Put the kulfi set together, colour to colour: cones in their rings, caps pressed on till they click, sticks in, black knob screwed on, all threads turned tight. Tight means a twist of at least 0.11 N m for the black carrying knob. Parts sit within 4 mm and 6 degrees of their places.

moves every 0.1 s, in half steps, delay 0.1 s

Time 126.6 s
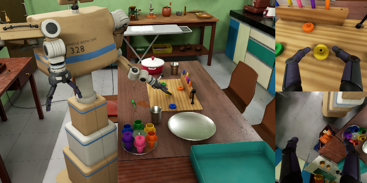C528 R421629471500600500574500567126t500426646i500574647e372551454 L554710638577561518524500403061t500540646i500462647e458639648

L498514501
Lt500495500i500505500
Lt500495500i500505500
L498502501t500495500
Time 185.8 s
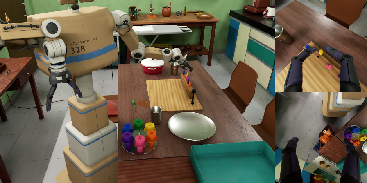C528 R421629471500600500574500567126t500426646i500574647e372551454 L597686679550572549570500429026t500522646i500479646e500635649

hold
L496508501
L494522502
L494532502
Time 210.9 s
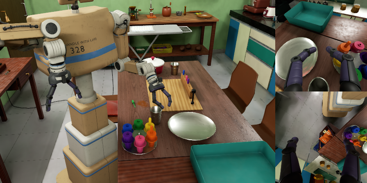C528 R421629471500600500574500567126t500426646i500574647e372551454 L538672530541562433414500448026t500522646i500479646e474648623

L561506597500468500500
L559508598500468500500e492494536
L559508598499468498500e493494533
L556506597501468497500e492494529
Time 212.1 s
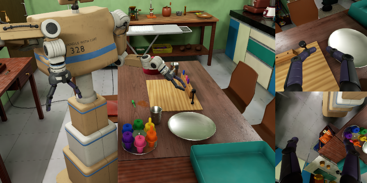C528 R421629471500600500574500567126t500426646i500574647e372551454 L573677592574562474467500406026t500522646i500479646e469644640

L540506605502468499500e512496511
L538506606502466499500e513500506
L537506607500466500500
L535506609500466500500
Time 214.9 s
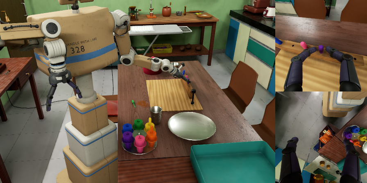C528 R421629471500600500574500567126t500426646i500574647e372551454 L592696653575562523529500404023t500519646i500480646e482643641

Lt500495500i500504500
Lt500495500i500504500
Li500504500
L498498501t500495500i500504500
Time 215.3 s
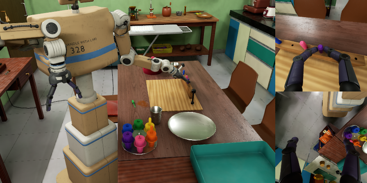C528 R421629471500600500574500567126t500426646i500574647e372551454 L592697653575562523529500404013t500514646i500484646e482643641

Lt500498499i500502499
Lt500495498i500508497
Lt500491496i500514494
Lt500490495i500515493
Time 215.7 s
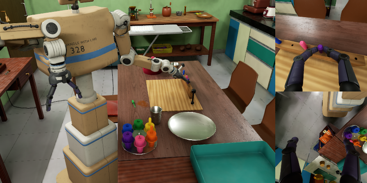C528 R421629471500600500574500567126t500426646i500574647e372551454 L592697653575562523529500404010t500512646i500486646e482643641

Lt500489495i500515494
hold
L498494501
L498480501
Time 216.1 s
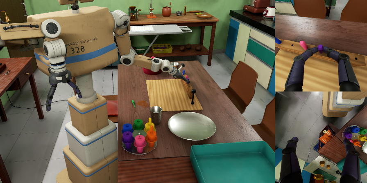C528 R421629471500600500574500567126t500426646i500574647e372551454 L592697653575562523529500404009t500512645i500486646e482643641

L498462501e493496512
L496432498e490494518
L496410491e490494518
L490416466500510500500
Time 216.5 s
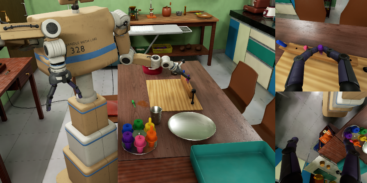C528 R421629471500600500574500567126t500426646i500574647e372551454 L592687653575562523529500404009t500512645i500486646e480643643

L484436439500520500500
L479456416502528499500
L477472403500532500500
L473480396500534500500e483502496
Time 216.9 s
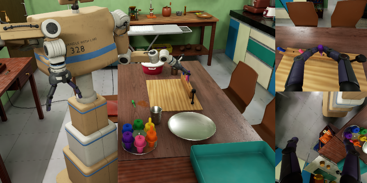C528 R421629471500600500574500567126t500426646i500574647e372551454 L589675639578562512515501401009t500512645i500486646e477642644

L472482394499534498500e487500499
L470484398499532498500e488500496
L466486400498532501500e493502493
L463484400498532501500e495504492
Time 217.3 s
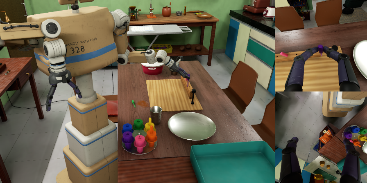C528 R421629471500600500574500567126t500426646i500574647e372551454 L583672617579561494492501400009t500512645i500486646e473643643

L460484397500534500500e496504493
L457484401500532500500
L454486404500532500500
L452484405498532501500
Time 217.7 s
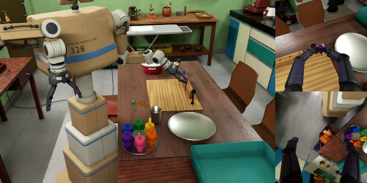C528 R421629471500600500574500567126t500426646i500574647e372551454 L575669596575562477470501405009t500512645i500486646e472644642

L452484405498532501500
L449484407500532500500
L444486407500532500500e508504487
L442484407497532499500
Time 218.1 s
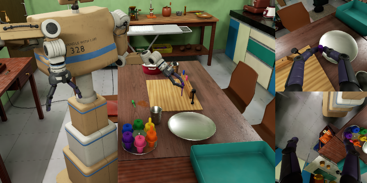C528 R421629471500600500574500567126t500426646i500574647e372551454 L565667575568562461449501414009t500512645i500486646e472645638

L442484411498532501500
L438484412500532500500
L437486414500532500500
L433486415498532501500
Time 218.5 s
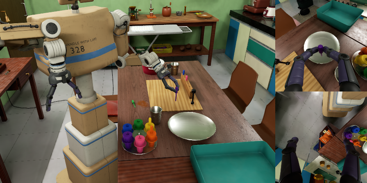C528 R421629471500600500574500567126t500426646i500574647e372551454 L552664556557562447431501427009t500512645i500486646e474646634

L431484416498532501500
L429484420498530501500
L427484421500532500500
L425486422500532500500
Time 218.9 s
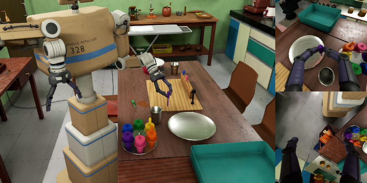C528 R421629471500600500574500567126t500426646i500574647e372551454 L538661539544562435417500444009t500512645i500486646e475647628

L423486421500532500500
L420486425498532501500e517502453
L417490428498534501500e517500453
L418498432498534501500e508500454
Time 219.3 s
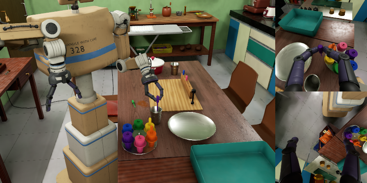C528 R421629471500600500574500567126t500426646i500574647e372551454 L522658523529562427407501463009t500512645i500486646e478648619

L413504432500534500500e500498457
L413514435500532500500e499498465
L415524439501532502500e500496471
L422530446498534501500e505496468
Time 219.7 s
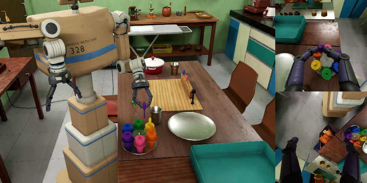C528 R421629471500600500574500567126t500426646i500574647e372551454 L504660508512563423401501486009t500512645i500486646e478648612

L429532453498534501500e508496468
L438530464498530501500
L447526470500522500500
L458524475500512500500
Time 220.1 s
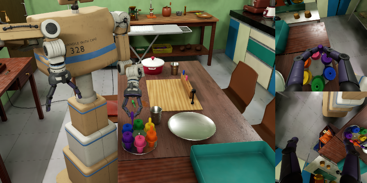C528 R421629471500600500574500567126t500426646i500574647e372551454 L490667498494562422400501508009t500512645i500486646e479647606

L470518484
L483508492
hold
L499498503
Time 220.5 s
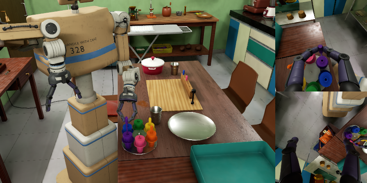C528 R420629471500600500574500567126t500426646i500574647e372551454 L484671495492563422401501511009t500512645i500486646e478647604

hold
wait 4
L503498505
hold
hold
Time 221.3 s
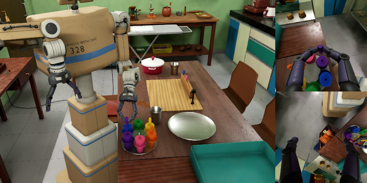C528 R420629471500600500574500567126t500426646i500574647e372551454 L484671495492563422401501511009t500512645i500486646e478647604

L499496503
hold
L499498506
L498500516
L500502526
L501508523
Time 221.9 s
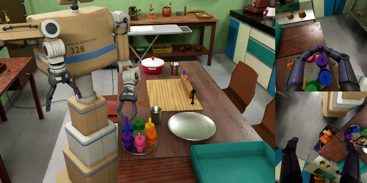C528 R420629471500600500574500567126t500426646i500574647e372551454 L484671497492563422401501511009t500512645i500486646e478647605

L501514516
L501518509
L501520504
L499530503
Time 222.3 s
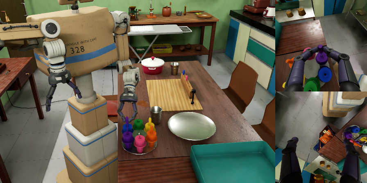C528 R420629471500600500574500567126t500426646i500574647e372551454 L484674499492563422401501511009t500512645i500486646e477647609

L499544503
L499552503
L499552503
L499540503
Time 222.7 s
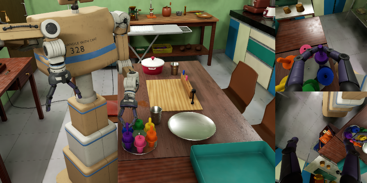C528 R420629471500600500574500567126t500426646i500574647e372551454 L484684499492563422401501511009t500512645i500486646e477648610

L499524503
L499510503
hold
hold
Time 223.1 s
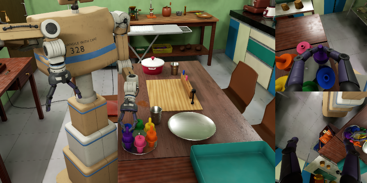C528 R420629471500600500574500567126t500426646i500574647e372551454 L484689499492562422401501511009t500512645i500486646e477648611

hold
Lt500495498i500508497
Lt500499500i500501500
Lt500502500i500498500
Lt500504500i500496500
hold
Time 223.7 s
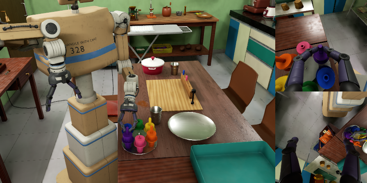C528 R420629471500600500574500567126t500426646i500574647e372551454 L484689499492563422401501511012t500513646i500485646e477648611

hold
Lt500503500i500499500
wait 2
Lt500501500
hold
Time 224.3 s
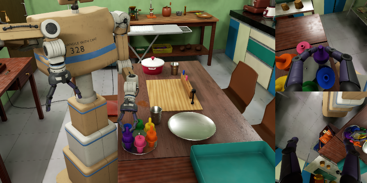C528 R420629471500600500574500567126t500426646i500574647e372551454 L484689499492563422401501511020t500519646i500482646e477648611

hold
L501482504
L503464505t500503500i500497500
L520444516
L541436526500494500500
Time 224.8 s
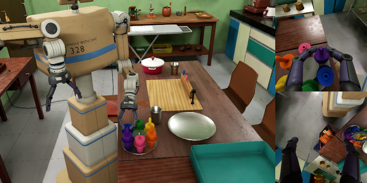C528 R420629471500600500574500567126t500426646i500574647e372551454 L485685500492563422401501511022t500520646i500481646e477648611

L559448536500482500500
L568466542498470501500e500500533
L579480551498464501500e498500542
L586486559500464500500
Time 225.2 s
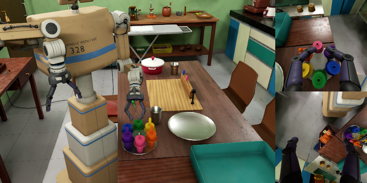C528 R421629471500600500574500567126t500426646i500574647e372551454 L497675507503562422400500496026t500522646i500479646e478648615

L589490564500464500500
L589494564500466500500
L590498568499466498500
L587500572499466498500
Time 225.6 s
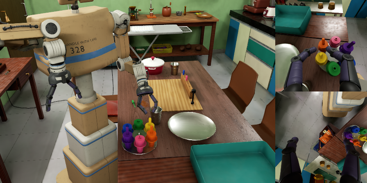C528 R421629471500600500574500567126t500426646i500574647e372551454 L516674520522562425404500472026t500522646i500479646e477647624

L581502574500466500500
L578504576502468499500
L577504579502468499500e500494533
L577506581499466498500e500492533
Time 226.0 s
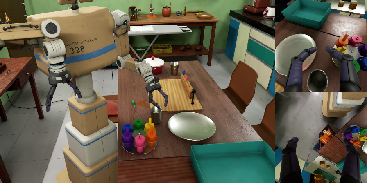C528 R421629471500600500574500567126t500426646i500574647e372551454 L533675535538562432413500451026t500522646i500479646e476646631

L576506584499466498500e496492531
L573506586500468500500
L569504588500468500500
L566506591502466499500
